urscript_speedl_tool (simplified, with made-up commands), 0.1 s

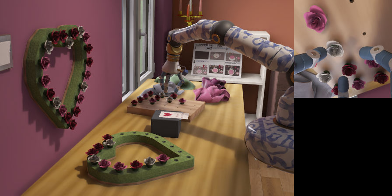R 111 427 1703, -9 99 12, -98 -7 -18, 55, tips 0 -35 146, 31 18 147, -30 18 147. Base. Camera 529, 0 27 96, 100 -1 0

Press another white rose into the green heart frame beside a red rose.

speedl(in_tool([-0.032, -0.019, 0.060, -0.06, 0.01, 0.17]), a=5)
rq_move(157)
set_thumb([0.000, 0.000, 0.000])
set_index([0.000, 0.000, 0.000])
set_middle([0.000, 0.000, 0.000])
set_base([0.000, 0.000, 0.00])
